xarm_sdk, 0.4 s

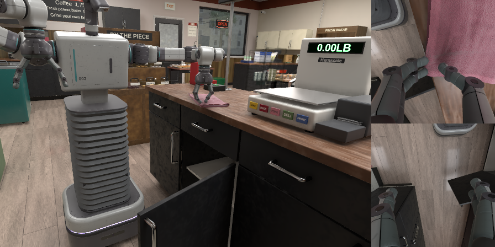R 489 -251 1059, 0 0 -100, 0 100 0, 126, tips 0 -75 146, 12 74 147, -12 74 147. L 434 473 933, 0 0 -100, 28 96 0, 17, tips 0 18 146, 12 -16 146, -12 -16 147. Camera 1464 -238 1185, -82 49 -30, 50 86 3
right.set_servo_cartesian([488.9, -251.1, 1059.0, -179.9, -0.1, 180.0])
right.set_gripper_position(850)
right.move_thumb(0.0, -74.9, 145.6)
right.move_index(11.5, 73.6, 146.7)
right.move_middle(-11.5, 73.6, 146.7)
left.set_servo_cartesian([433.9, 473.3, 932.6, 180.0, 0.1, 163.8])
left.set_gripper_position(115)
left.move_thumb(0.0, 17.9, 145.6)
left.move_index(11.5, -16.2, 146.2)
left.move_middle(-11.5, -16.5, 146.6)

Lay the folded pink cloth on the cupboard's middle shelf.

right.set_servo_cartesian([488.9, -251.0, 1059.1, -179.8, -0.1, 180.0])
left.set_servo_cartesian([434.0, 473.3, 937.2, 179.9, 0.2, 163.9])
left.set_gripper_position(184)
left.move_thumb(0.0, 24.1, 145.8)
left.move_index(11.5, -23.2, 146.3)
left.move_middle(-11.5, -22.8, 146.6)
